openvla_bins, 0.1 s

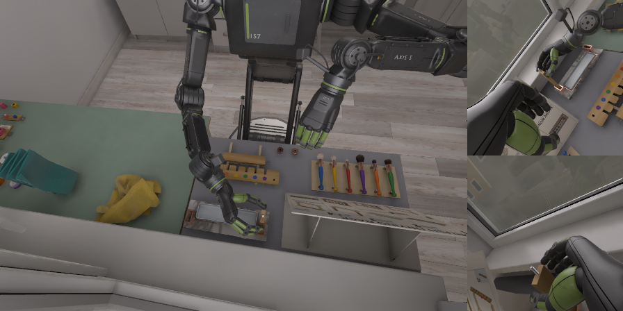R 75 171 693, 94 31 16, -21 86 -47, 46, tips 15 16 124, 21 77 125, 4 77 125, -13 77 122, -27 79 109. L 201 -60 681, 8 49 87, 57 -74 36, 38, tips 15 -20 125, 21 -73 125, 4 -73 126, -12 -74 122, -27 -76 109. Base. Camera 871, -8 -49 -87

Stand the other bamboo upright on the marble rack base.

126 127 128 128 128 128 116 128 128 128 128 128 128 128 128 128 127 128 128 128 128 128 128 128 128 128 128 128 100 128 128 128 128 128 128 128 128 128 128 128 128 128 128 128 128 128 128
